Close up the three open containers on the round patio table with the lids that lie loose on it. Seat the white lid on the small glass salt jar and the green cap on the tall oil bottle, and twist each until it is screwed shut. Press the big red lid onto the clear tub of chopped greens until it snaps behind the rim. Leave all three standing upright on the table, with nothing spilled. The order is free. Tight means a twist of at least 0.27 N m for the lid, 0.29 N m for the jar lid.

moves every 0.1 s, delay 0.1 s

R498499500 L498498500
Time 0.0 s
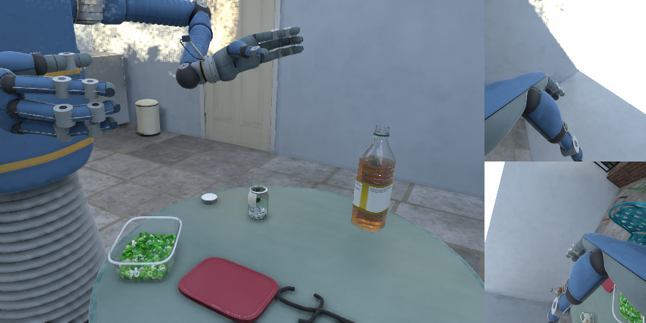C522 R434526418587496549549522416154t526483696i537667699m507668700r478668694e340434373 L530519540575484436441526424154t526517696i537333699m507332700r478331694e457498650

hold
Li501500500m501500500r500517502
Li503500500m502500500r500566490
Li504500500m503500500r502593454
Lm503500500r504577417
Lr504534428
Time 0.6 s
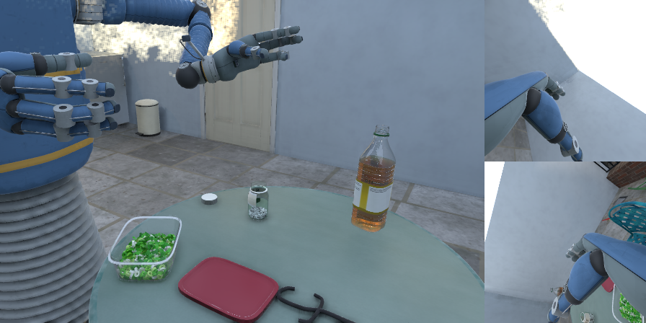C522 R434526418587496549549522416154t526483696i537667699m507668700r478668694e340434373 L530519540575484436441526424154t526517696i541333699m510332700r479418663e457498650

hold
Lr500500490
hold
Lr500500499
Ri501500500m501500500r500484502
Ri503500500m502500500r500434490
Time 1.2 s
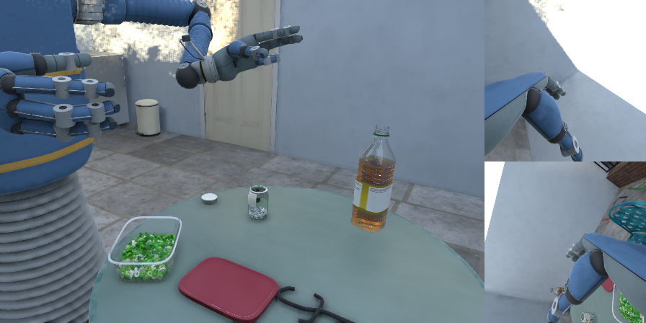C522 R434526418587496549549522416154t526483696i537667699m507668700r478668694e340434373 L530519540575484436441526424154t526518696i541333699m511332700r482436607e457498650

Ri504500500m503500500r502407454
Rm503500500r504422417
Rr504466428
hold
Rr500500489
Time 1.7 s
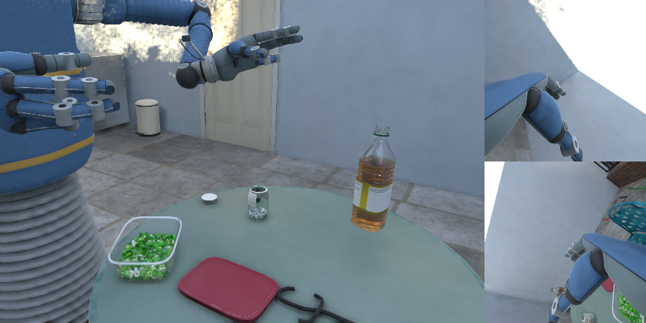C522 R434526418587496549549522416154t526483696i541667699m511668700r481564617e340434373 L530519540575484436441526424154t526518696i541333699m511332700r482435607e457498650

Rt500501500i501498501m500499500r500500497 Lt500499500i501502501m500501500
R502502501500499500500t500509502i501487501m500491500r500500499 L497503496501500501500t500491502i501513501m500509500
R508507503499498500500t500514502i500485501m500488500 L494512492503500503500t500486502i500515501m500512500
R516516507497496500500t500514502i500489500m500488500 L490525484506501506500t500486502i500511500m500512500
R525525510496494501500t500508500i500490499m500488500 L487538477510501509500t500492500i500510499m500512500
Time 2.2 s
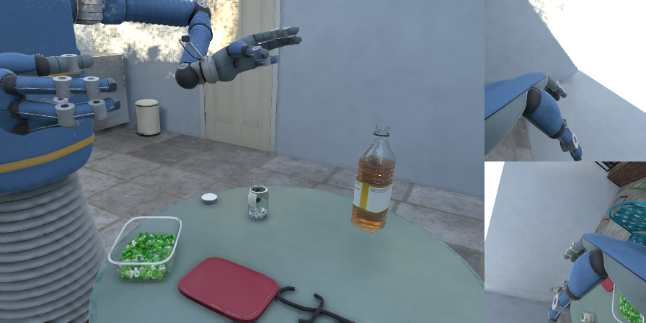C522 R435527418587496550550522416141t526490698i542654700m511660700r482565606e341434374 L530521539575485436440526424141t527510698i542346700m511341700r482435607e458499649

R531532513494492501500i500489500m500488500 L484546472513502512500i500511500m500512500
R536536514493491502500i500489500m500488500 L482551469515502515500i500511500m500512500
R537538515492490502500t500504498i500487500m500488500e540522518 L481550469516502517500t500496498i500513500m500512500
R538538515492490503500t500511500i500495500m500488500 L481548470517502517500t500490500i500512500m500512500
R538538516491489504500t500512500i500495500m500495500 L481544472518503518500t500488500i500512500m500512500
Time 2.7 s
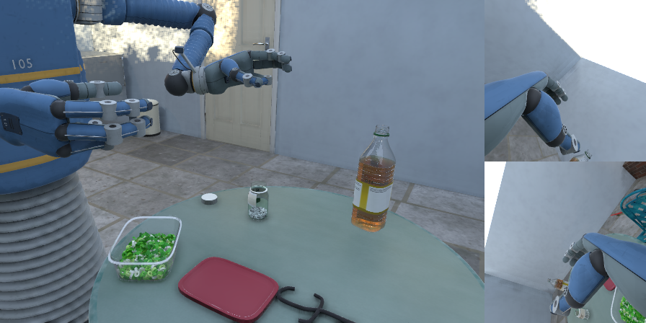C522 R448540424580501560559516421114t527499698i542637700m511641700r482565607e354444376 L524541528575509434435528430113t527501698i542363700m511360700r482435607e464501641

R539537516490489504500t500512500m500495500 L482541474518503518500t500488500i500512500m500512500e512501480
R539537517489488504500t500499500i500499500m500499500 L482538475518503518500t500489500i500511500m500512500
R539537517488487504500t500505500i500495500m500494499r500500498 L481537476518503518500t500489500i500505500m500511500
R539537518488487504500i500499500m500499500r499500500 L480535477517503517500t500489500i500504500m500505500
R538537518488487504500t500505500r500500501 L480533479517503517500t500489500i500502500m500503500
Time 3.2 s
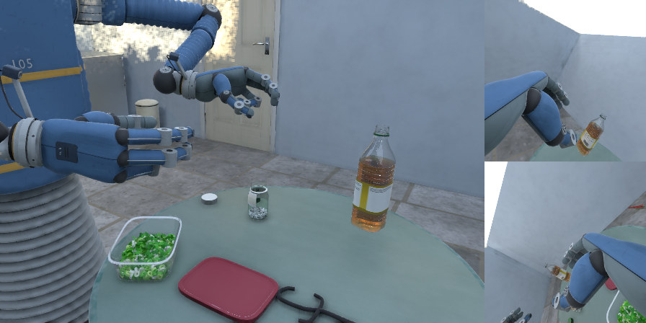C522 R464557431567512573573509432095t527511698i542632700m511632699r482565606e368453384 L516561518567543439426528439076t527482698i542381700m511379700r482435607e469502632

R538536519488487504500t500502500i500501500m500501500r500500501e532520530 L479532480517503517500t500497500i500501500m501500500
R539536519487487504500t500502500i500501500m500501500e532521532 L478531480518503518500t500496499i500503499m500504499r500500498
R539536520487487504500e531523533 L475531480518503518500t500497500i501500500m500501500r500500499
R540536520487488503500e530526534 L474530480518503518500t500495500i500499500
R540536520487488503500e528529533 L472530481518503518500t500495500i500501500m500501500
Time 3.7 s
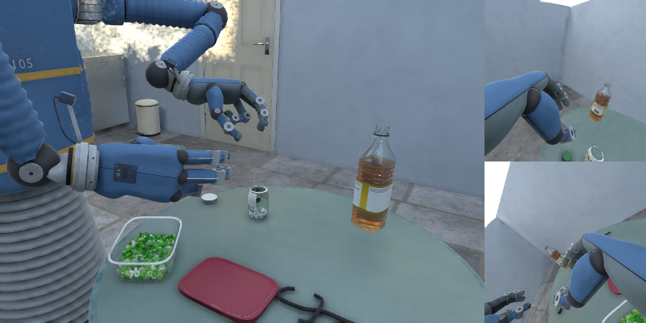C522 R480574440548526584586503449089t527517698i542632700m511632699r482565607e381462394 L507577510551571451418523448062t527472698i542384699m511384699r482435606e475500619

R540535520488489503500e527533533 L471529481518503517500t500488498i499506499m500505498r500499496
R540534521488489503500 L469530481518503517500t500499500i500499500m500499500r500500501
R539535521488490502500 L467531481517503517500i500497501e510506455
R539536522488490502500 L466532481517503518500i500496501
R539536524489491501500 L465534482517503518500
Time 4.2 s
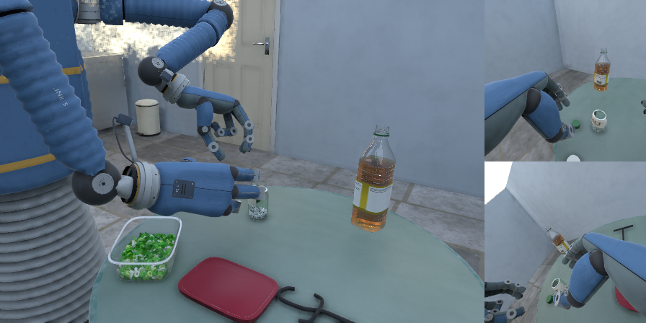C522 R496591448528541587595501469089t527517698i542632700m511632699r482565607e391476407 L494592504530591471412515455057t527466697i542383700m511383699r482435606e480499601

R536534526489491501500 L467536483517503517500
R531531527490492501500 L470538484516503517500
R523525525491494500500 L477534487514502514500
R515518521493497500500 L485527491510502511500e500512475
R508510514495499499500 L492517495506501507500e499511486
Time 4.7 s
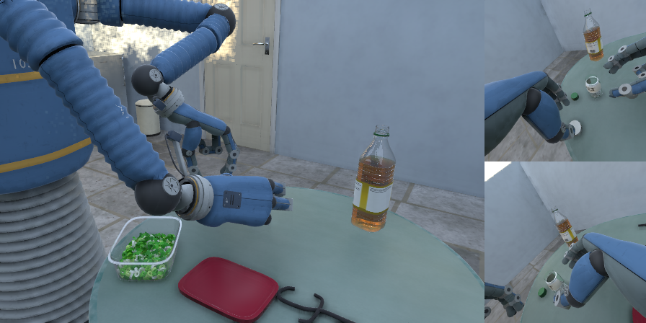C522 R509606458511552585599501486089t527517698i542632700m511632699r482565607e398496421 L480608499506600494408503460060t527468698i542382700m511382699r482435607e482503582

R503503507
R500500503 L498502500501501501500
hold
hold
hold
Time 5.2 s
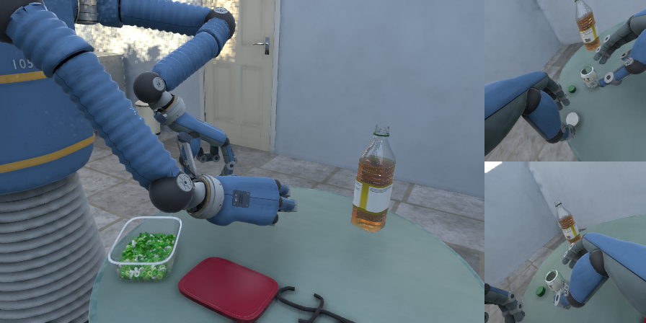C522 R512610462510556582599500487089t527517698i542632700m511632699r482565607e399498424 L478613498500600500408500461060t527468698i542382700m511382699r482435607e482506578

hold
hold
R497497499 L498497500
R497496499 L497496499
hold
R497496499
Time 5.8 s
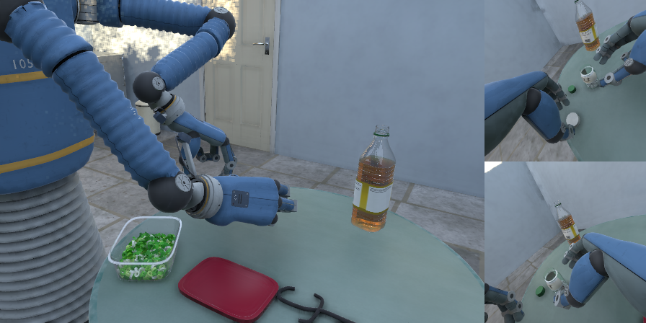C522 R512610462511556582599500487089t527517698i542632700m511632699r482565607e399498424 L478613498500600500408500461060t527468698i542382700m511382699r482435607e482506578

hold
L499499500
hold
hold
R499502506e499515501 L499503500
R501508514t500502500i500498500m500498500e498522501 L500510499
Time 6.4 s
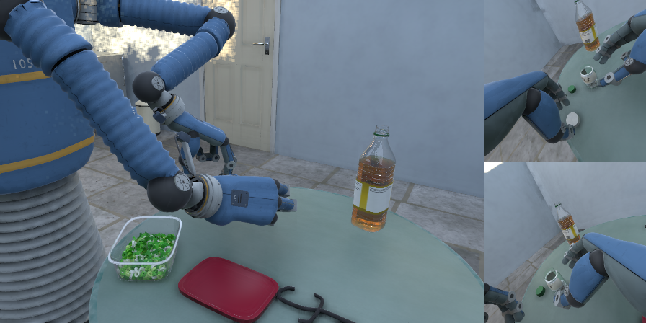C522 R512609462511556582599500487089t527517698i542632700m511632699r482565607e399497424 L478613498500600500408500461060t527468698i542382700m511382699r482435607e482506578

R502514522t500505500i500495500m500495500e497527502 L500516499
R502517526e499530509 L501517499
R502516525t500505500i500495500m500495500e499528512 L500515499
R501514523t500504500i500495500m500495500e498526510 L499513499
R500509517t500504500e498522506 L498511499
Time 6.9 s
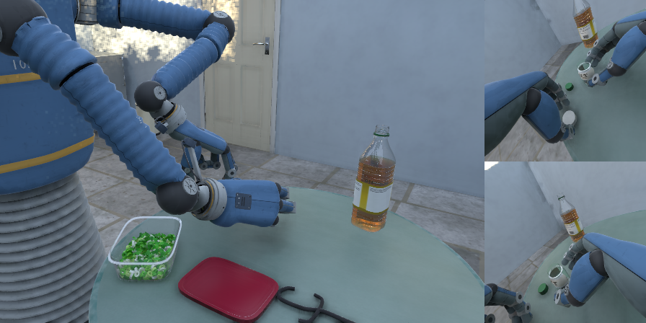C522 R513616471510556582599500488077t527523698i542626700m511626699r482565607e399504425 L478619498500600501408500462060t527468698i542382700m511382699r482435607e481509577

Rt500499500i500499500m501500500 L499511500
Rt500506500i500497500m500497500r500500498 L499508500
Rt499500500i500499500m501500500r501500500
Rt500506499i500497499m500497499r500500499
Rt499500500i500501500m500501500r500500501
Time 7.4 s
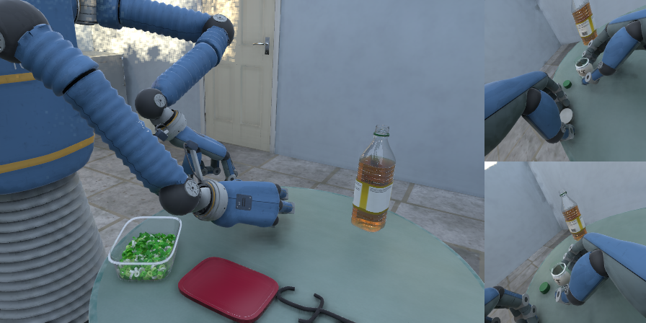C522 R514618474511556582599500487069t527527698i542621700m511622699r482565606e399507426 L478623497500600500408500461060t527468698i542382700m511382699r482435607e481511576

hold
Rt500498500
hold
L499500500
L499501500
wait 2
Rt500506500i500494500m500494500 Lt500494500i500506500m500505500
Rt500512500i500488500m500488500 Lt500487500i500512500m500512500
Rt500512500i500488500m500488500 Li500513500
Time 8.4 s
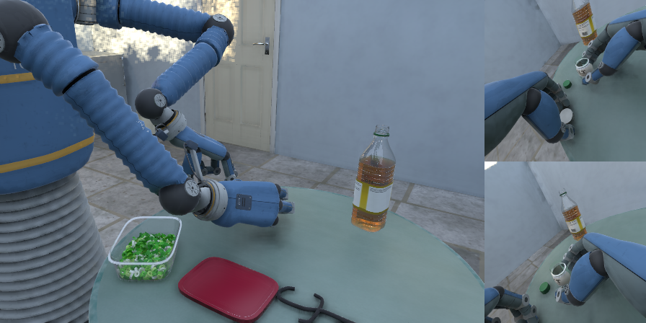C522 R514618474511556582599500487064t527530698i542619700m511620699r482565606e399507426 L479623497500600500408500461055t526466698i542385700m511385699r482435607e481511576

Rt500510500i500489500m500489500 L498501500t500489500i500512500m500512500
Rt500499500i500499500m500499500 Lt500501500i500506500m500499500
Rt501508498i499496498m500497498r500500497 Lt501494499i500503499m500502499r500500499
Rt501519496i499492498m500493497r500500495 Lt501484496i499506497m500506497r500500495
Rt502524494i499489497m499490496r500500495 L498501500500500500500t502475493i498510496m499511496
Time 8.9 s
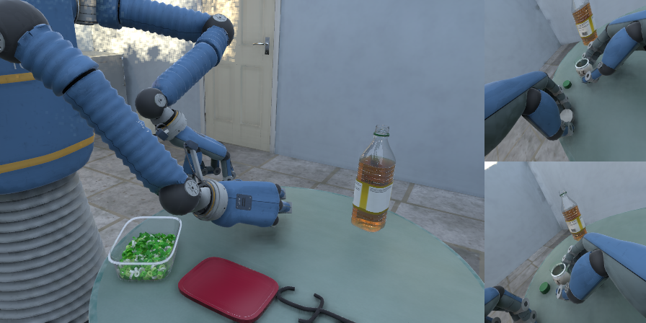C522 R514618474511556582599500487049t527536698i542611699m511611699r482565605e399507426 L478623497500600500408500461040t526460698i542396700m511393699r482435606e481511576

Rr500500495 Lt502475493r500500495
Rt502524495i499487497m499488497r500500495 Lt502475494i498512497m499512496r500500495
Rr500501495 Lm500512496
Rr500501496 Lr500499496
Rr500501496 Lr500499496
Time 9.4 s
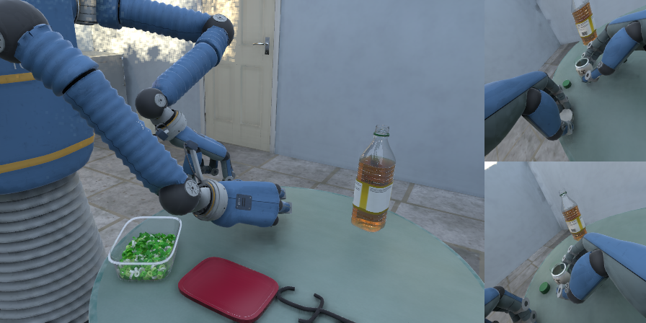C522 R514618474511556582599500487047t527537698i542610699m511611699r482565596e399507426 L478624497500600499408500461037t526458698i541396699m510394699r482435598e481511577

Rr500501496
Lr500499496
Rr500502497 L499494500500499500500
L500484500500497500500r500498497
L505472497499492500500
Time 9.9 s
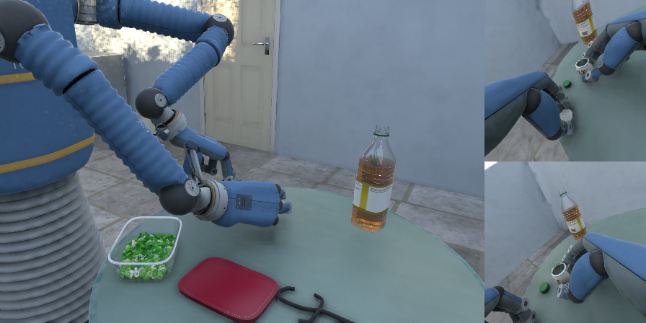C522 R514618474511556582599500487047t527537698i542610699m511611699r482568591e399507426 L478623497500600500408499461037t526458698i541396699m511394699r482433592e481511577

L511462493498487500500r499498498
L518460490497481500500e503480490
L523462487497478500500e503472481
L525466486497476500500e503466477
L525469485497476500500e502465475
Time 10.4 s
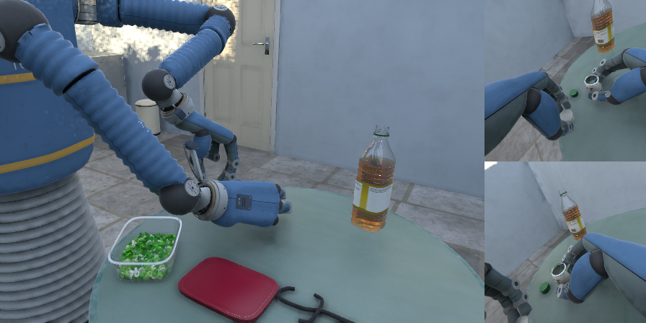C522 R514618474511556582599500487047t527537698i542610699m511611699r482568590e399507426 L485610494500600495419497441037t526458698i541396700m511394699r481431590e482504575

L524472486496476499500e500468473
L522473487496476499500e499476476
Re499511504 L522474487496476498500e498477476
L521475487497476498500e497479475
L523476486497477497500e496481473
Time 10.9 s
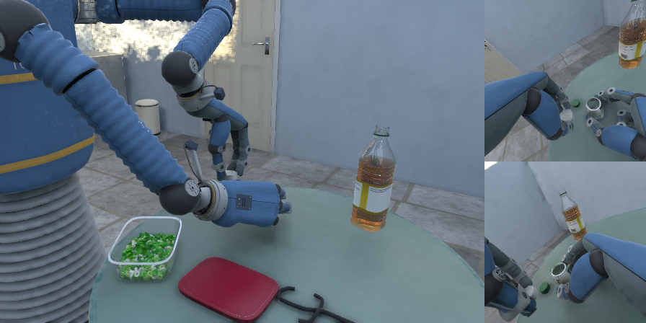C522 R514618474511556582599500487047t527537698i542610699m511611699r482568590e399507426 L495599488503599490445494417037t526458698i541396700m511394699r481431590e482491566

L524476485497477497500e495480472
L527477483497477497500e494484470
L528479482496477497500
L527487483497477497500
L524499485497479496500
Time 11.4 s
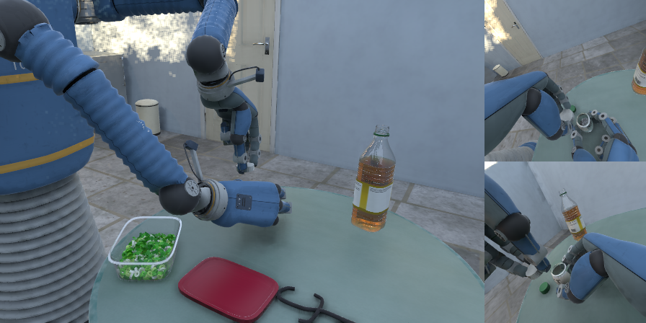C522 R514618474511556582599500487047t527537698i542610699m511611699r482568590e399506426 L506590481510599488476491403037t526458698i541396700m511394699r481431590e480483555

L517510489498484496500
L509517494498490497500
L503515497
hold
hold
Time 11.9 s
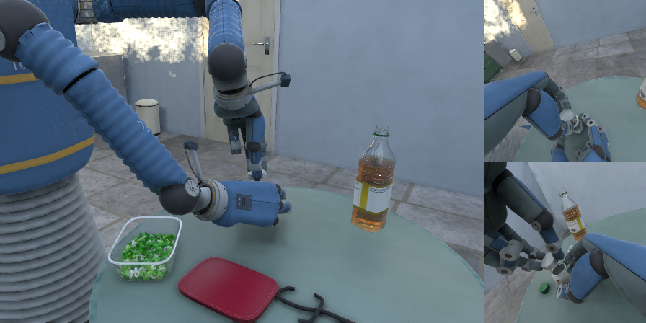C522 R514618474511556582599500487047t527537698i542610699m511611699r482568590e399506426 L513595477515598489495489401037t526458698i541396700m511394699r481431590e478487548

hold
L498503501500500499500
L498508501
L498510501
L499508500
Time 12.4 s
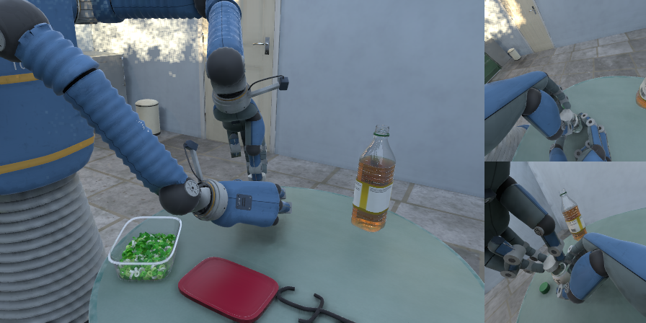C522 R514618474511556582599500487047t527537698i542610699m511611699r482568590e399506426 L513597477516598488495489401037t526458698i541396700m511394699r481431590e478488548

L500503499
L501501498
hold
L501499498
L501499498501500501500
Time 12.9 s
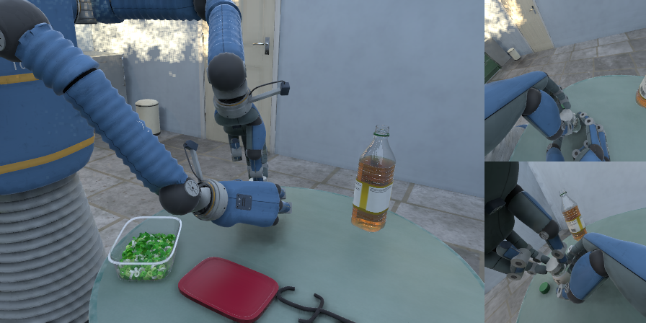C522 R514618474511556582599500487047t527537698i542610699m511611699r482568590e399506426 L513599477516598488495489401037t526458698i541396700m511394699r481431590e478489547

L502499497502500503500
L502499497504500506500
L503499497506500508500
L503500498507500508500
L502500498506500508500
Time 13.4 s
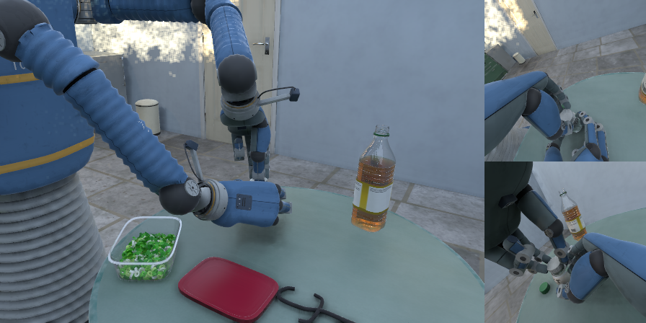C522 R514618474511556582599500487047t527537698i542610699m511611699r482568590e399506426 L514600476508599493495494400037t526458698i541396700m511394699r481431590e476491542

L500500499505500506500
hold
L497499500501501501500e495505484
hold
hold
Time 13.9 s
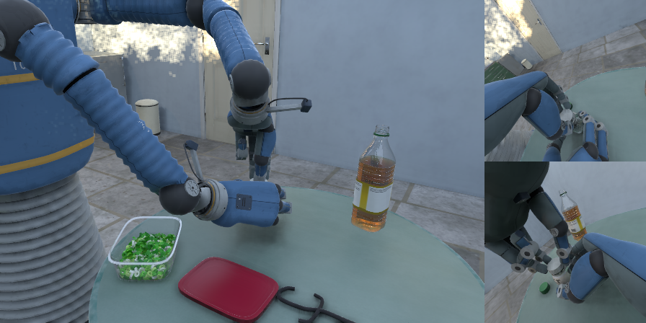C522 R514618474511556582599500487047t527537698i542610699m511611699r482568590e399506426 L514600476501600499496499400037t526458698i541396700m511394699r481431590e474494535

hold
hold
L499500500
L499502500500501500500
L499503500500506500500
L498501500500513500500
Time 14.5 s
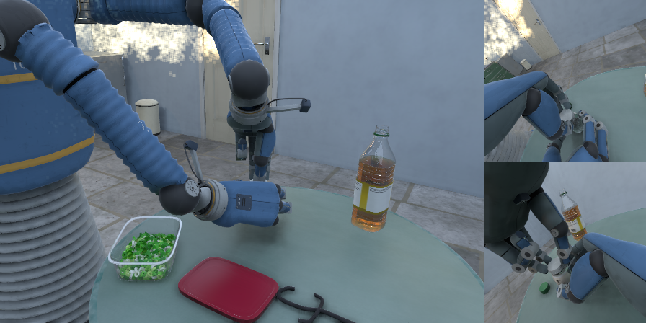C522 R514618474511556582599500487047t527537698i542610699m511611699r482568590e399506426 L515601476501600499495499400037t526458698i541396700m511394699r481431590e474493535

L498499500500522500500
L498499500500529500500
L498499500500533500500
L498499500500534500500
L498499500500534500500
